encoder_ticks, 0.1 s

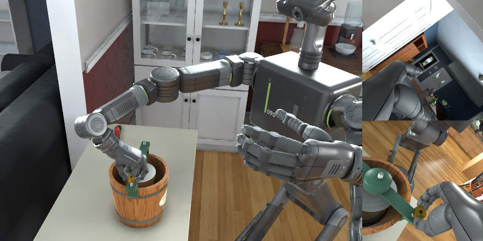R joints 89 14 -96 34 122 -109 -129, 530 -161 258, 0 0 -100, -88 47 0, 22, tips 15 29 124, 23 66 125, 6 65 125, -10 43 56, -22 42 51. L joints 52 37 13 101 84 -65 72, 504 303 679, 25 -96 16, -96 -27 -11, 96, tips 15 12 123, 21 -106 124, 4 -106 125, -13 -107 122, -28 -104 102. Torso joints 337. Base. Camera 898 631 964, -49 -71 -50, -83 55 4
3055,2205,956,2434,3438,812,586,22,15,29,124,23,66,125,6,65,125,-10,43,56,-22,42,51,2639,2472,2200,3195,2998,1313,2869,96,15,12,123,21,-106,124,4,-106,125,-13,-107,122,-28,-104,102,337,0,0,2048

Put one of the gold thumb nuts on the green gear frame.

3048,2202,956,2428,3433,815,580,8,16,37,122,23,61,124,6,62,124,-10,43,56,-21,41,52,2639,2472,2200,3195,2999,1313,2869,96,15,12,123,21,-106,124,4,-106,125,-13,-107,122,-28,-104,102,337,0,0,2048
